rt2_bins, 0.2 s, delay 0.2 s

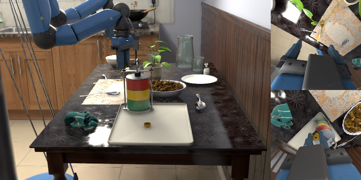R 435 -187 208, 0 0 -100, 82 57 0, 26. L 515 344 261, 0 0 -100, 0 -100 0, 94. Base. Camera 45 -1526 525, 30 91 -29, 95 -32 -3

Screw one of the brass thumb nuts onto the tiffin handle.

0 128 128 128 128 128 39 255 128 128 128 128 128 128 0 128 128 128
